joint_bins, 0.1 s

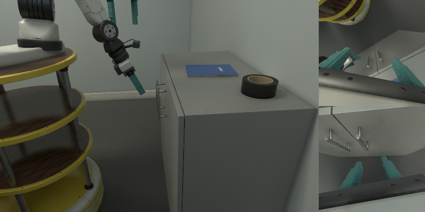R joints -53 59 -5 105 -32 -3 27, 458 336 768, 23 37 -90, 83 -56 -2, 50. L joints -31 -11 -67 130 -22 51 -23, 315 406 1015, 0 0 -100, 0 100 0, 110. Camera 1101 -267 1114, -60 67 -44, 75 66 -2

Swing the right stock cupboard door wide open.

128 138 129 117 127 126 126 104 128 128 128 128 128 128 128 255
